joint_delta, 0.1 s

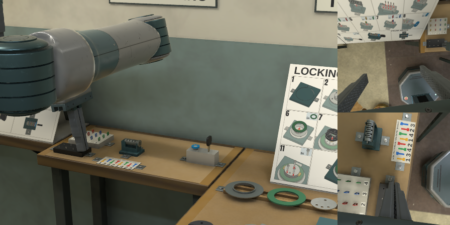R joints 89 9 -103 80 -91 86 -13, 634 -15 28, -2 -17 -98, -100 9 0, 1. L joints 114 44 -98 95 -72 97 -129, 613 272 306, 0 0 -100, 0 -100 0, 128. Torso joints 666. Camera -635 -754 590, 89 34 -31, 35 -94 -2

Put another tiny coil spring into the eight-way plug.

R504502502504503503501501
